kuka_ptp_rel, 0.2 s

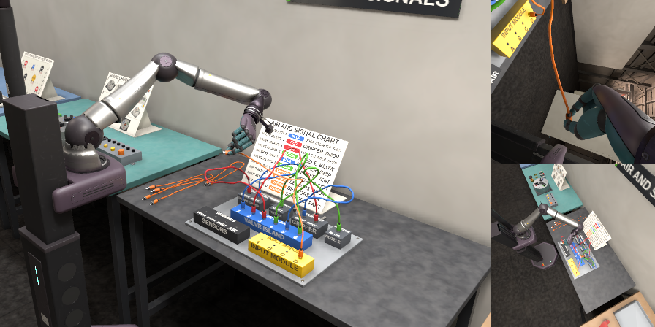R joints 6 61 -44 61 -15 104 52, 406 -300 1127, -75 35 -56, -43 -90 0, 2, tips 17 35 125, 16 59 125, 6 45 62, -10 43 56, -22 42 51. Torso joints 784. Base. Camera -669 -1310 1726, 69 60 -40, 66 -75 2

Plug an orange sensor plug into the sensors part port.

PTP_REL {A1 0.23, A2 -0.80, A3 -0.56, A4 0.82, A5 2.93, A6 1.68, A7 4.09}
GRIP(0.4)
